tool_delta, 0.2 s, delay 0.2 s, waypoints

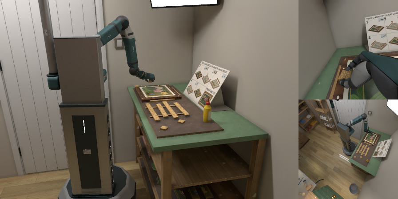R 2 470 1875, 5 64 77, 100 0 -6, 19, tips 15 22 125, 15 67 126, 7 45 63. Base. Camera 562, 0 32 95, 100 1 0

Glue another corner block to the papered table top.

R499499499500500500484t501509499i502492499m500500500 B405498530
